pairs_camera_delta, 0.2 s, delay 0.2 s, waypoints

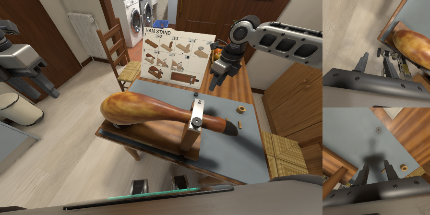R 240 -97 485, 0 60 80, 80 -48 36, 44. L -328 -39 309, -1 61 80, 100 -3 4, 44. Base. Head -5 53. Camera 1266, 0 -60 -80

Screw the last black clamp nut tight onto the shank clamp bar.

R: position x=-23 y=-12 z=+107 rotation rx=+0.2 ry=-13.7 rz=-18.2 grip=+1 | L: position x=-1 y=+1 z=+0 rotation rx=+0.0 ry=-0.1 rz=-0.1 | base forward=+0 left=+0 turn_left=+0.0
